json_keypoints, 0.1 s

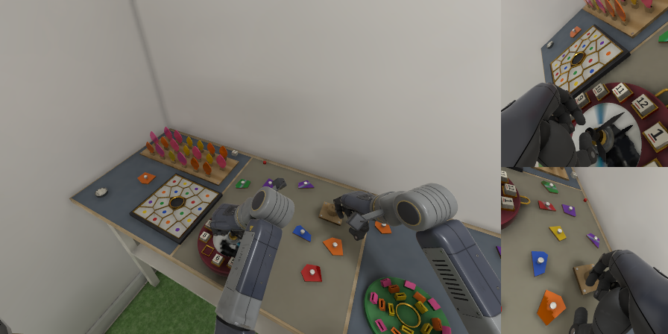R 505 -200 887, 0 1 -100, 91 42 0, 18, tips 16 24 106, 17 70 108, 6 43 74, -10 40 66, -21 39 60. L 479 102 842, 3 6 -100, -40 -92 -6, 3, tips 17 -33 105, 18 -60 106, 7 -43 71, -10 -40 63, -22 -39 57. Base. Camera 116 -15 1413, 74 12 -66, 14 -99 -2
{"right": {"points": [504.5, -200.4, 1006.7, 487.2, -207.9, 886.7, 522.0, -191.8, 886.8], "thumb": [16.4, 23.5, 106.2], "index": [17.4, 70.3, 107.5], "middle": [6.3, 43.3, 73.9], "ring": [-9.9, 40.3, 65.9], "little": [-21.1, 39.4, 59.7]}, "left": {"points": [475.5, 95.1, 962.1, 473.9, 91.4, 841.6, 483.2, 112.9, 843.1], "thumb": [16.9, -33.4, 105.4], "index": [18.3, -60.2, 106.5], "middle": [6.6, -43.5, 71.2], "ring": [-9.8, -40.1, 63.3], "little": [-21.7, -39.5, 57.0]}, "base": [0.0, 0.0, 0.000]}

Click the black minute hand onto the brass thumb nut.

{"right": {"points": [504.5, -200.5, 1006.6, 486.9, -208.0, 886.5, 522.2, -191.7, 886.6], "thumb": [16.5, 23.5, 106.3], "index": [17.6, 70.9, 108.3], "middle": [6.3, 43.9, 73.3], "ring": [-10.0, 40.3, 65.8], "little": [-20.8, 39.4, 59.8]}, "left": {"points": [475.4, 94.8, 962.0, 472.8, 89.0, 841.4, 484.0, 114.7, 843.2], "thumb": [17.0, -31.1, 106.3], "index": [18.1, -63.9, 107.7], "middle": [6.6, -43.4, 74.1], "ring": [-9.8, -40.1, 66.1], "little": [-21.6, -39.5, 58.7]}, "base": [-0.1, 0.0, 0.000]}
